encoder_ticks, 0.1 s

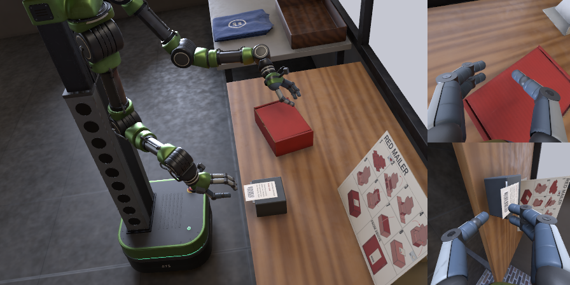R joints 48 -12 111 14 -87 -51, 434 -439 99, 85 4 -53, 53 3 85, 34, tips 0 -26 146, 12 25 147, -12 26 146. L joints -8 25 67 58 -71 46, 725 6 135, 65 -34 -68, -42 -90 4, 45, tips 0 32 145, 12 -31 147, -12 -30 146. Torso joints 677. Base. Camera 544 -1429 1235, -10 74 -67, 99 0 -15
2598,1910,3308,2206,1057,1470,34,0,-26,146,12,25,147,-12,26,146,1956,2329,2809,2705,1241,2575,45,0,32,145,12,-31,147,-12,-30,146,677,0,0,2048

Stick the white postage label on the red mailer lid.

2594,1913,3304,2205,1059,1473,34,0,-26,146,12,25,147,-12,26,146,1956,2329,2808,2705,1241,2574,45,0,31,145,12,-30,147,-12,-30,146,677,0,0,2048
